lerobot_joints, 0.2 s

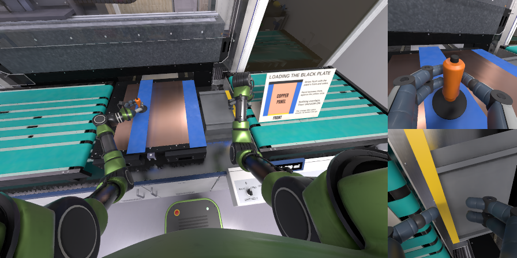R joints 8 33 92 -35 -111 -104, 649 -339 231, 18 12 -98, 12 98 14, 39, tips 0 -29 130, 12 27 131, -12 27 131. L joints 23 25 76 82 -89 17, 747 278 249, 90 -40 -17, -40 -91 0, 22, tips 0 20 145, 12 -19 146, -12 -19 146. Torso joints 593. Base. Camera 106 -7 842, 56 -6 -83, -11 -99 0
{"right_j1.pos": 8.1, "right_j2.pos": 32.9, "right_j3.pos": 92.0, "right_j4.pos": -34.6, "right_j5.pos": -111.3, "right_j6.pos": -103.9, "right_grip.pos": 31, "right_thumb_x.pos": 0.0, "right_thumb_y.pos": -28.6, "right_thumb_z.pos": 129.7, "right_index_x.pos": 11.5, "right_index_y.pos": 27.3, "right_index_z.pos": 130.7, "right_middle_x.pos": -11.5, "right_middle_y.pos": 27.3, "right_middle_z.pos": 130.6, "left_j1.pos": 23.2, "left_j2.pos": 24.7, "left_j3.pos": 75.7, "left_j4.pos": 82.2, "left_j5.pos": -88.9, "left_j6.pos": 16.8, "left_grip.pos": 17, "left_thumb_x.pos": 0.0, "left_thumb_y.pos": 20.0, "left_thumb_z.pos": 144.8, "left_index_x.pos": 11.5, "left_index_y.pos": -19.4, "left_index_z.pos": 145.9, "left_middle_x.pos": -11.5, "left_middle_y.pos": -18.8, "left_middle_z.pos": 145.9, "t1.pos": 592.9, "forward.pos": 0.0, "left.pos": 0.0, "turn_left.pos": 0.0}

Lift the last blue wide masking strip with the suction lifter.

{"right_j1.pos": 5.1, "right_j2.pos": 39.2, "right_j3.pos": 75.7, "right_j4.pos": -41.7, "right_j5.pos": -105.4, "right_j6.pos": -110.0, "right_grip.pos": 31, "right_thumb_x.pos": 0.0, "right_thumb_y.pos": -28.6, "right_thumb_z.pos": 129.7, "right_index_x.pos": 11.5, "right_index_y.pos": 27.8, "right_index_z.pos": 130.8, "right_middle_x.pos": -11.5, "right_middle_y.pos": 27.8, "right_middle_z.pos": 130.7, "left_j1.pos": 25.1, "left_j2.pos": 25.6, "left_j3.pos": 74.5, "left_j4.pos": 82.4, "left_j5.pos": -90.5, "left_j6.pos": 16.2, "left_grip.pos": 6, "left_thumb_x.pos": 0.0, "left_thumb_y.pos": -8.8, "left_thumb_z.pos": 130.9, "left_index_x.pos": 11.5, "left_index_y.pos": 4.8, "left_index_z.pos": 135.8, "left_middle_x.pos": -11.5, "left_middle_y.pos": 5.4, "left_middle_z.pos": 135.8, "t1.pos": 592.9, "forward.pos": 0.0, "left.pos": -0.1, "turn_left.pos": 0.0}
